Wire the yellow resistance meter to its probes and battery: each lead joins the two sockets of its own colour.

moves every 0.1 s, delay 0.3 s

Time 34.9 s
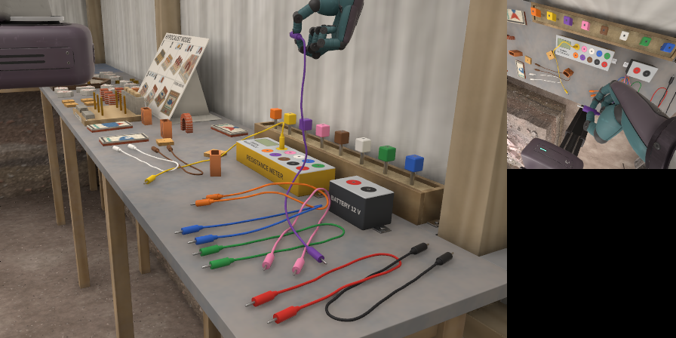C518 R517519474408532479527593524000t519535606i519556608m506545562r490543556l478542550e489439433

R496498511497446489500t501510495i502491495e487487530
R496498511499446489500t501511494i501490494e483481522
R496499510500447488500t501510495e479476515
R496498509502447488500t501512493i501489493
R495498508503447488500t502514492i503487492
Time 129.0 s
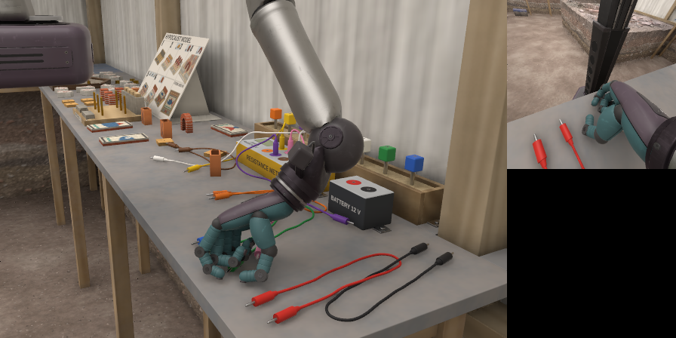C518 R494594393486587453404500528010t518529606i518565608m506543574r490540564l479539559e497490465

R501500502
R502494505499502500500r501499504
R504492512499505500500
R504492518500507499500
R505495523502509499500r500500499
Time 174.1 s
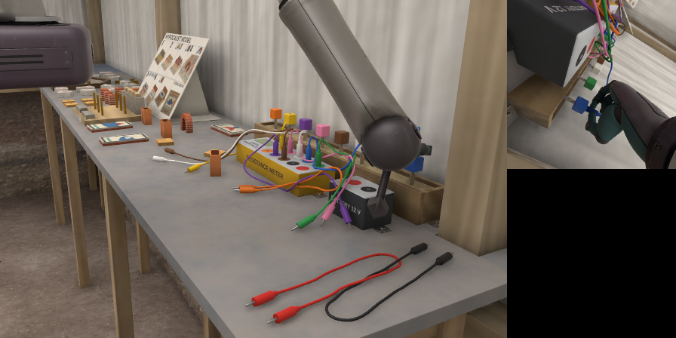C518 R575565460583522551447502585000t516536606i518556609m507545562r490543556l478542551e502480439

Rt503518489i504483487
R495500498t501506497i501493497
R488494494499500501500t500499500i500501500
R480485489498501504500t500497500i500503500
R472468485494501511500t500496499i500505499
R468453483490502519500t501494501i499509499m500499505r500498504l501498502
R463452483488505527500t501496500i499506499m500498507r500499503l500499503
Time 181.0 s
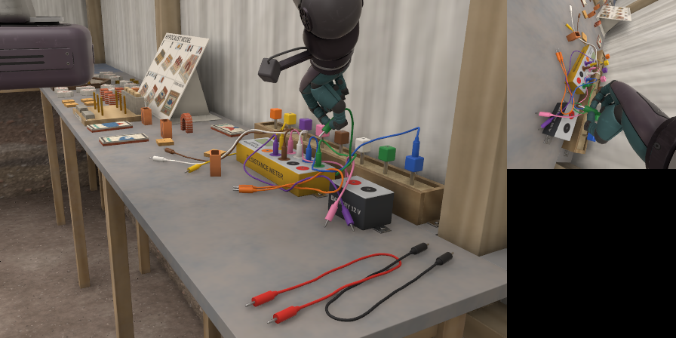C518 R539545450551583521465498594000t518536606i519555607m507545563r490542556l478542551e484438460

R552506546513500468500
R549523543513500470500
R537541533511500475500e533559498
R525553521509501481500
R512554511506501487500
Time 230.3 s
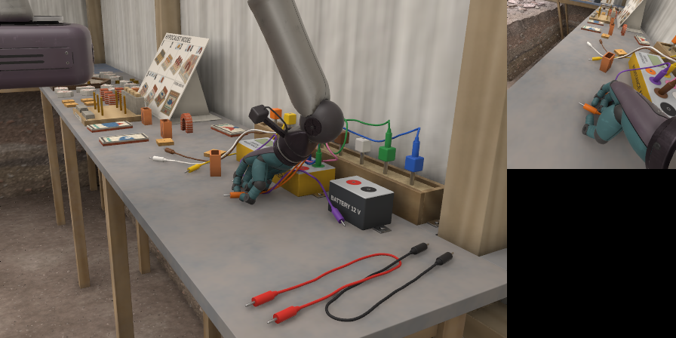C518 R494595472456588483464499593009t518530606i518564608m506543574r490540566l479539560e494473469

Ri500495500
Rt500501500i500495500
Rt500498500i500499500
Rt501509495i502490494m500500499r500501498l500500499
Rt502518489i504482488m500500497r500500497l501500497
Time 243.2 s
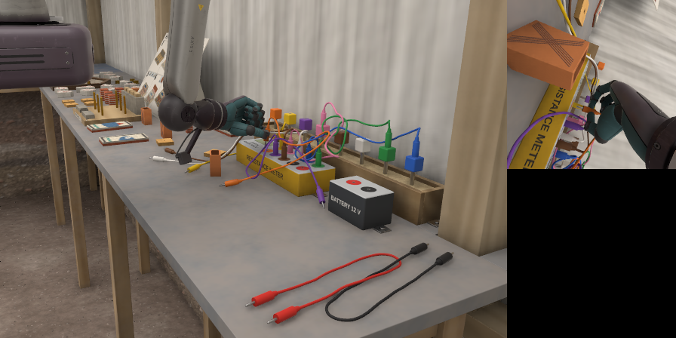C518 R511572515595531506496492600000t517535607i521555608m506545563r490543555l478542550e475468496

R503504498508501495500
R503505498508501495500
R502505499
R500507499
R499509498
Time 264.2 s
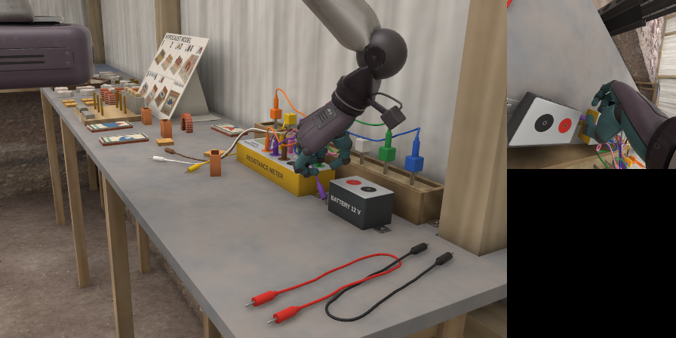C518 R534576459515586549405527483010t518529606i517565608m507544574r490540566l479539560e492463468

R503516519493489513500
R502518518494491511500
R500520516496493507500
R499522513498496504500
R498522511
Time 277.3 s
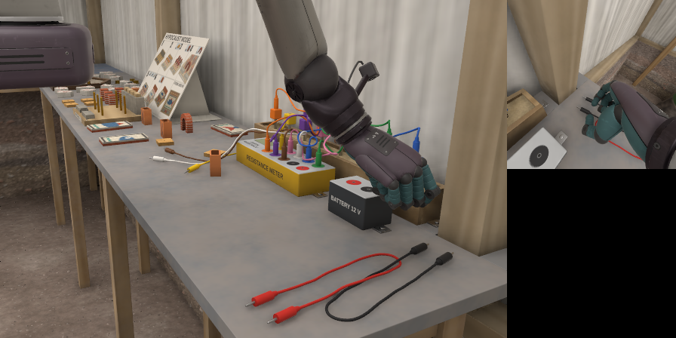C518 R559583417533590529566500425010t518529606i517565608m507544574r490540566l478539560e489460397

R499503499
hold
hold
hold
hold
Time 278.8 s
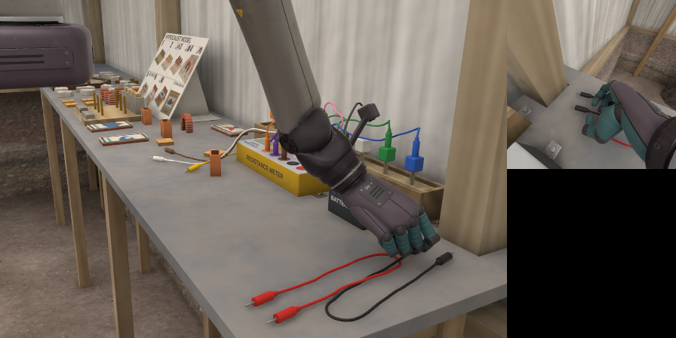C518 R560590415540586531561500421010t518529606i517565608m507544574r490540566l478539560e490469392

R512512510499495500500
R507512509
R502511507500498500500e502513500
R499507504
R498504502
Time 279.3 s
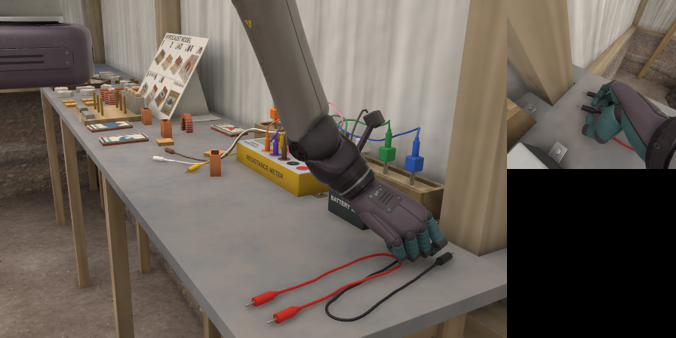C518 R564594418537587532566500425010t518529606i517565608m507544574r490540566l478539560e492473395

hold
hold
Rt499505500i500495500
hold
hold
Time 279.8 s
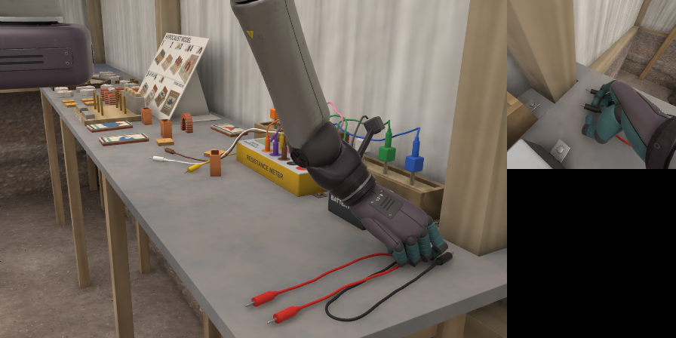C518 R564596419537587533566499425010t518529606i518564608m507544574r490540566l478539560e492476394

Ri501495500
hold
Rt500502500i501495500
Rt500501499i500497498
Rt501510495i502490494m500500498r500500498l501501498
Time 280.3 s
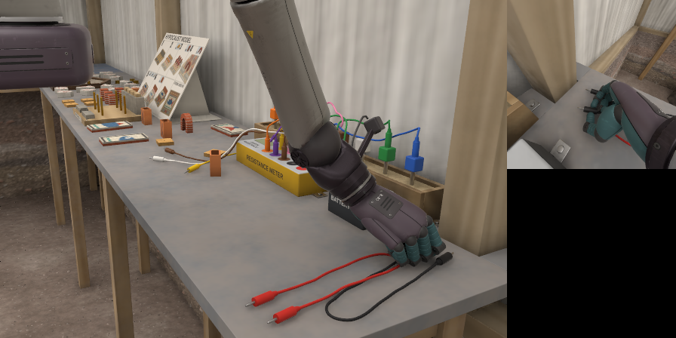C518 R564596419537587533566500425002t518534606i519558608m507544574r490540566l478539560e492475394

Rt502518490i503483489m500500497r500500497
Rt502520488i504482488m500500497r500500497l501500497
R499500500i503482488m500500497r500500497l501500497
R499494500500500500500t502520488m500500497r500500497
R499486500499500501500i504482488m500500497r500500497l500500498
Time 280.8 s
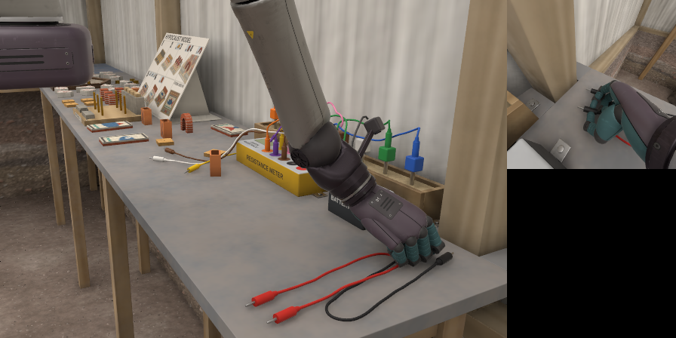C518 R564596419537587533567500425000t518535605i519556607m507544571r490540563l479540558e492476394

R499477500497500504500t502519489i504483489m500500497r500500497l500500498
R499473501494500506500t501514492i503486492m500500497l500500498
R499478501495500505500t501510495i502490495m500500497r500501497l500501498
Rt501509495i502491495m500500497l500501498
Rm500500497l500501498
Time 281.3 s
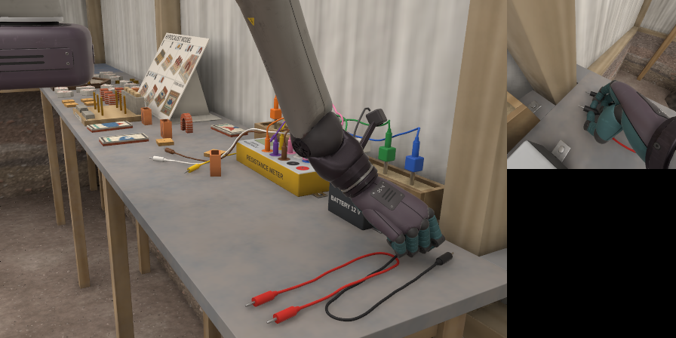C518 R564590419534589530567500425000t518536606i519556607m507544566r490540559l479540554e492468398

Rm500501498r499501499
Rl500501499
hold
R499493501498498502500r500502499
R499484502495493505500
R498472504491486508500
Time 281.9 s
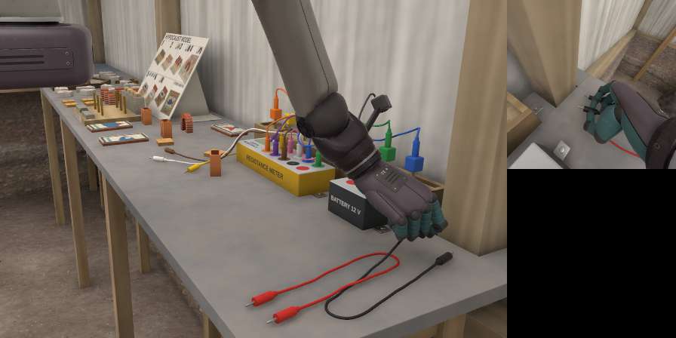C518 R564588419532591528567500425000t518535606i520556608m507545562r490541557l478541551e493464401

R495463505486480512500
R491457507482476513500
R488457509479473513500
R485460510477472512500
R484464511476472511500t500511495i501490495
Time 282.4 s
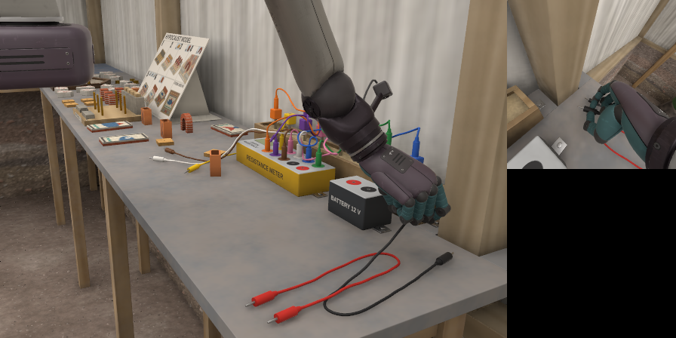C518 R562577420516597519580499440000t518535606i520556608m507545562r490543556l478542551e492450413

R484469512475472509500t501513493i502488493
R484473513475472507500t501512494e485479553
R485479514474472505500t501509495i502491495e486485544
R487484516474472503500e488490537
R489489518473472500500e491495532
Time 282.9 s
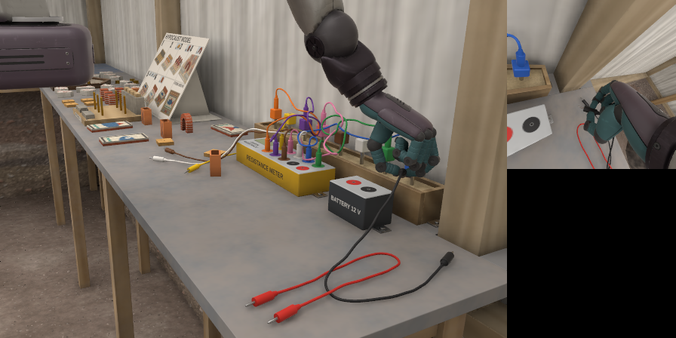C518 R556563423500599488597497477000t518535606i519556607m507545562r490543556l478542551e486435439

R491492520474473498500e494498527
R491495521474473495500e497502524
R492498522475472493500
R493500523476472491500
R495502524477472490500
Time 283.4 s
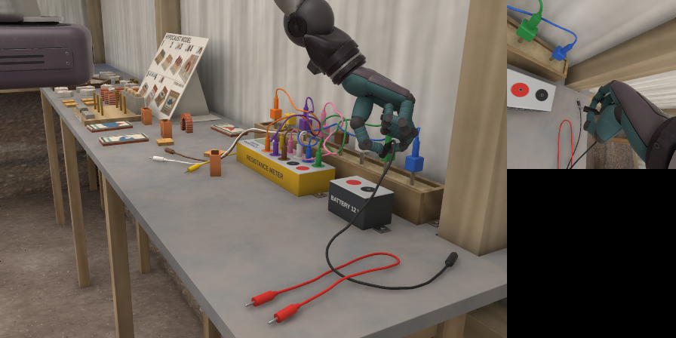C518 R552558429509590457599497514000t518535606i519556608m507545562r490543556l478542551e482432451

R497503524478471488500
R499505524480471486500
R500511522481471485500
R502520522483472484500
R502528517486478485500t501512494i502489494
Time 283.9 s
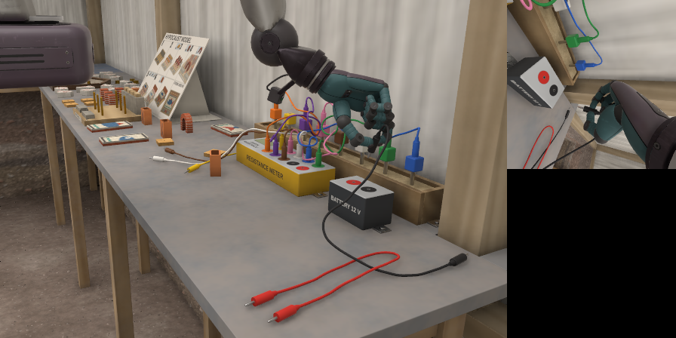C518 R551558438542568439584495553000t518535606i519556608m507545562r490543556l478542551e484438460

R501534511490486488500t501514492i502487492
R500529504494494491500t501513493
R499519501t501510495i500491495
hold
hold
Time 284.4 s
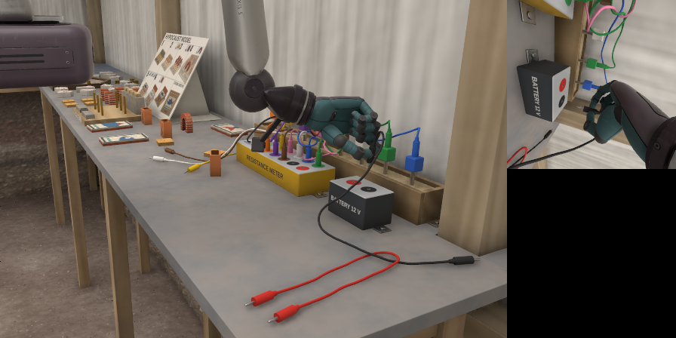C518 R553567445572544446562495578000t518535606i520556608m507545562r490543556l478542551e491458467

hold
hold
hold
hold
R500499498
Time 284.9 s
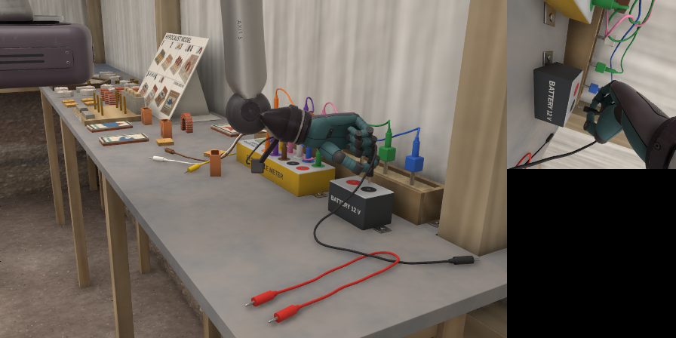C518 R553570446573541446562494579000t518535606i519556608m507545562r490543556l478542551e492462468

hold
hold
hold
hold
R499504499499500501500
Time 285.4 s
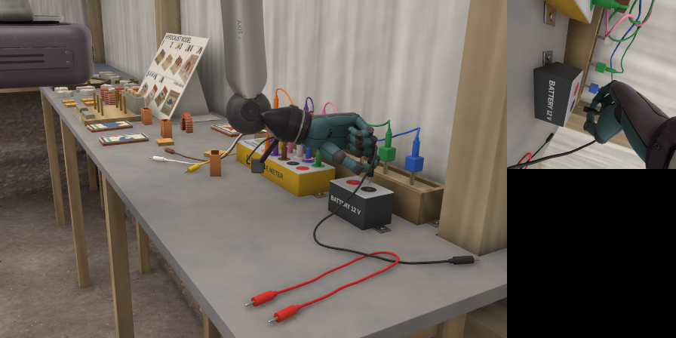C518 R553570445573541446562494579000t518535606i519556608m507545562r490543556l478542551e492462468

R498508500498500502500
R498512500
R499512500e503509499
R499509499e503508498
Re502504498
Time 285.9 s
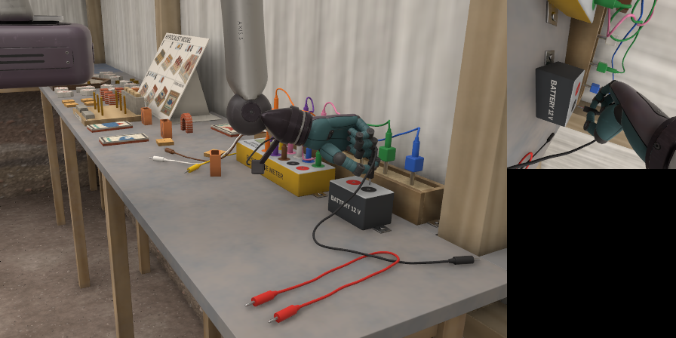C518 R553571445573541445562496579000t518535606i519556608m507545562r490543556l478542551e492463469

R499502499t502512494i502489494
Rt502514492i503487492
Rt502516491i503485491
Rt503518489i504484489
Rt503520488i504482488
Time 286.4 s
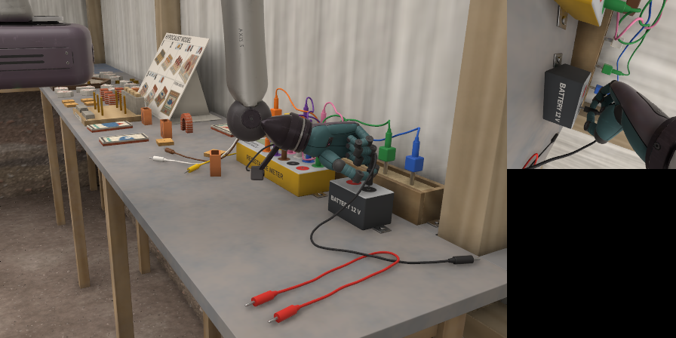C518 R553574445573541445562496579000t518535606i519556608m507545562r490543556l478542551e493465468

Rt503521487i504481487
R499502499t504522485i505480485
R498507498t504523485i505479485
R498511498i505479484
R497513497
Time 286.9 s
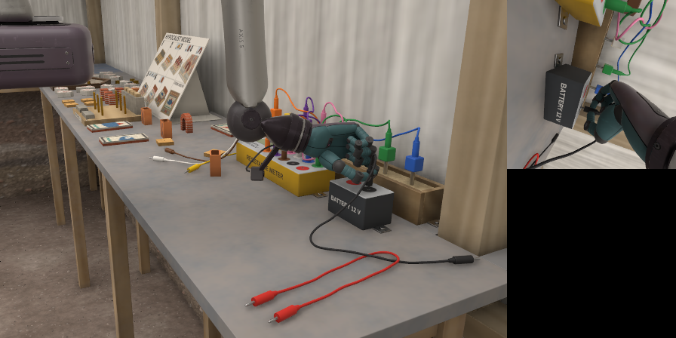C518 R553574445573541445562496579000t518535606i519556608m507545562r490543556l478542551e493465468

R497515497
R497514497
R496514497
hold
R497509498t505522486
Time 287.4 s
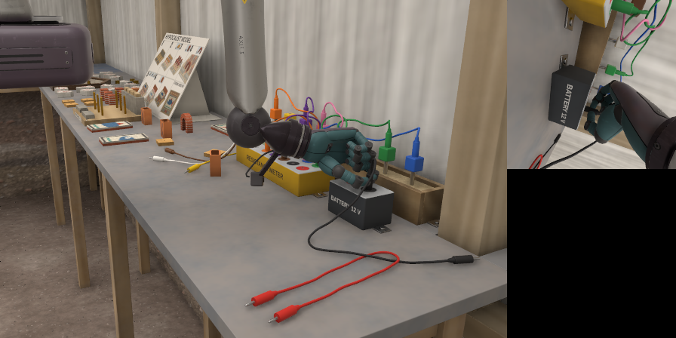C518 R553576445573540445562495579000t517536605i519556608m507545562r490543556l478542551e494468468

R499503500
R500500500
hold
R499500500
hold
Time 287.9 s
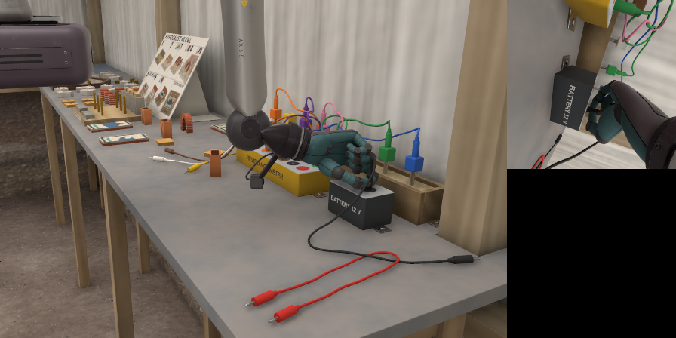C518 R553577445573541445562496579000t515537605i519556608m507545562r490543556l478542551e494468468

hold
Rt504517490i504483489
R497499502t501506497i501494497
R491494507501500502500t500499500i500501500
R483485512502499504500t500497500i500503500
R477466513506496511500t500495499i500505499e485446492
R474452507509491517500t501493501i499508500m500499505r500498504l501498502e479423473
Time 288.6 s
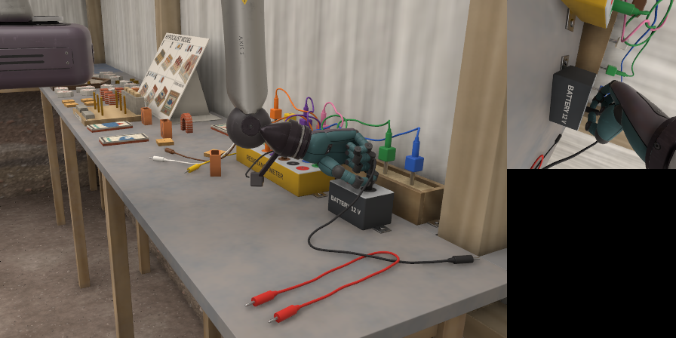C518 R553577446572541445562497579001t515535606i518557608m507545562r490543556l478542551e493467469

R476451490509483518500t501496501i499506500m500499506r500499503l501498506e482423451
R479459473508476516500i499503500m500500506r500498507l500499504
R481470460507471514500t501501500m500500506r500500504l500499503
R483478454506469513500m500500505r500500504l500500502e494473439
R483483450505468515500m500499504r500500502e497486453
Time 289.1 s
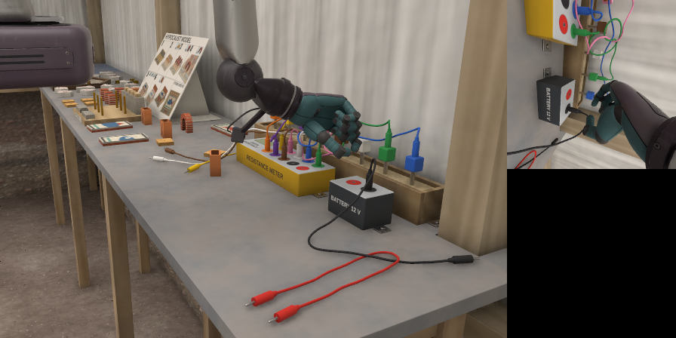C518 R543560446571561465545499589011t516529606i517565608m507544569r490541561l478540556e487442457

R482487447504469518500r500500502l500500502e499494462
R481491444503470523500r500500502e502500468
R480494442501472527500l501500502e507509473
R480497440498474530500r500499501
R480499440495475532500
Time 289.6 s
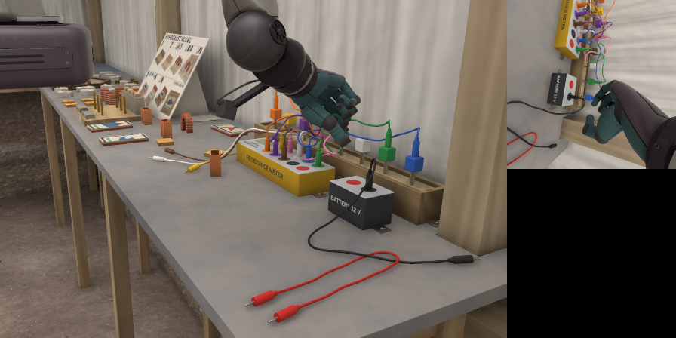C518 R538555430565576497507498600009t517530606i517565608m507543574r490541565l478539558e486435437

R480502441493477534500
R480505442491478534500
R481511444489479534500
R482519446487481533500
R483529450485483533500
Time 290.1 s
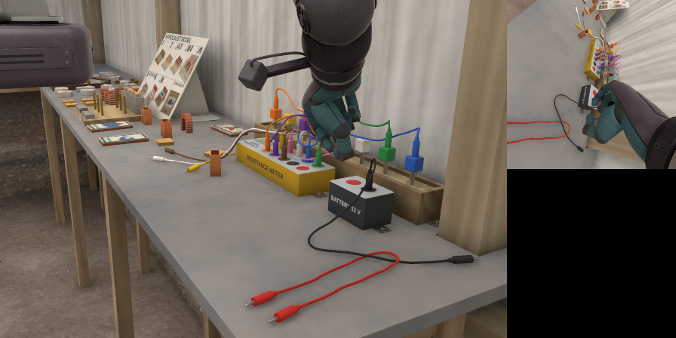C518 R529555407525596508472499596009t517530606i517565608m507543574r490540566l479539560e492445430

R484541453483484533500
R485553459482485531500
R486562466483485527500
R488563475485486521500
R491556483488487515500
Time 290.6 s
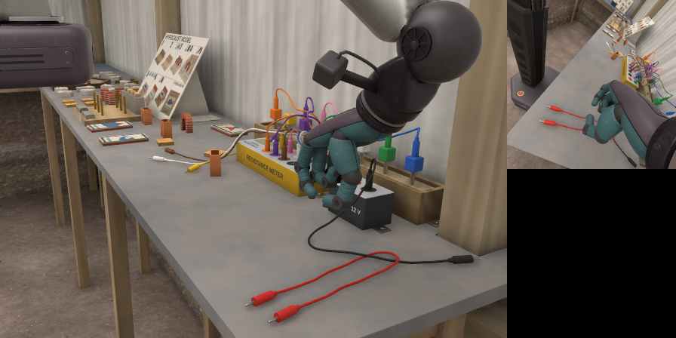C518 R520571384475596485448499585009t517530606i517565608m507543574r490540566l479539560e501473425

R494542490492490509500
R496525496495494505500
hold
hold
hold
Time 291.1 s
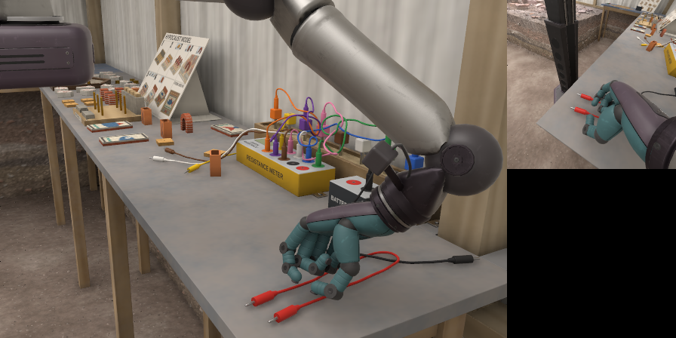C518 R517589377461587468436500577009t517530606i517565608m507543574r490540566l479539560e500500421

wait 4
R499499501
hold
hold
R492504496
R487510492501500499500
R485515490
R489517492
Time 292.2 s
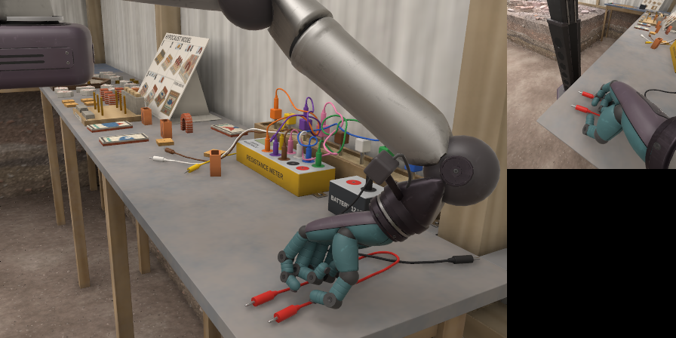C518 R517590377461586467435500576009t517530606i517565608m507543574r490540566l479539560e500501422

R493513496
R497507498
Rt500499500
hold
Rt500499501
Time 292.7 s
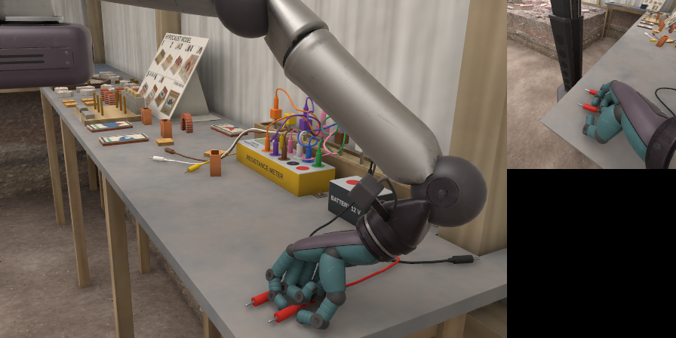C518 R513596374462587468435500576009t517530606i518565608m507543574r490540566l479539560e499503420

hold
Rt500504501i500496501
hold
Ri501495500
Rt500502500i501495500
Ri500495500
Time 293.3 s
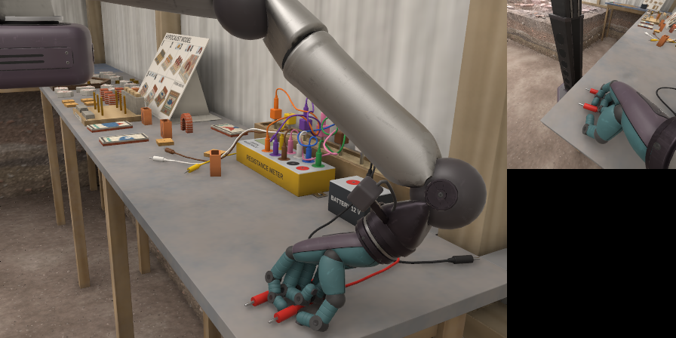C518 R513596374462587468435500576006t518532606i518563608m507543574r490540566l479539560e499504420

Rt499498500i500495500
Rt499501499i500497499
Rt501510495i502491495m500500498r500500498l500500498
Rt502518490i503486490m500500497r500500497
Rt502519489i503484489m500500497r500500497l501500497
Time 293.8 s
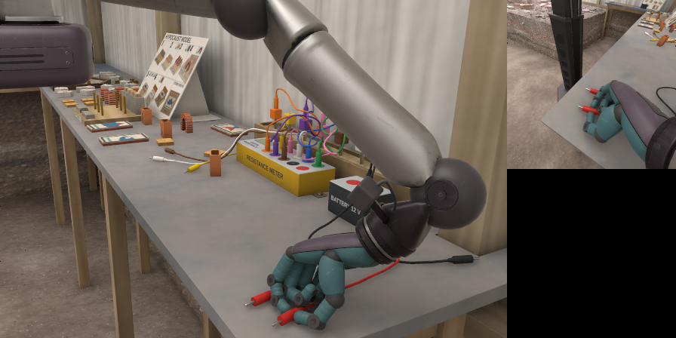C518 R513596374462587468435500576002t518533606i519557607m507543574r490540566l479539560e499504419

R498496500t502520489i503482489m500500497r500500497
R498489500500500499500m500500497r500500497l501500498
R498481500502500497500i503481488m500500497r500500497l500500498
R499474501504500494500t502516491i503484490m500500497r500500497l500500498
R499475501505500494500t501511493i502488492m500500497l500500498
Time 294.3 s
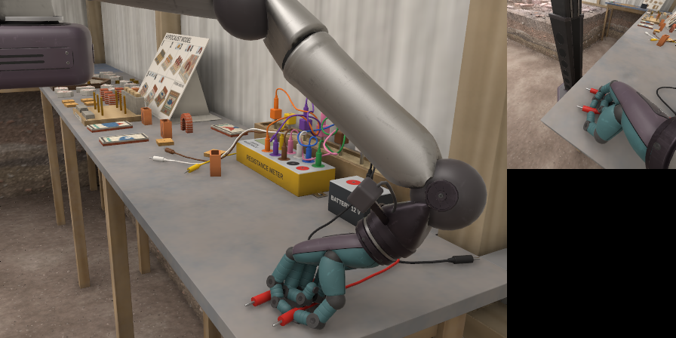C518 R513596374462587468435500576000t518536606i519557608m507543570r490540562l479539556e500503420

R499483501504500495500t501508495i502491494m500500497r500501497l500501498
Rm500500497l500501498
Ri501492495m500501498l500501498
hold
Rm500501499r499501499l500501499
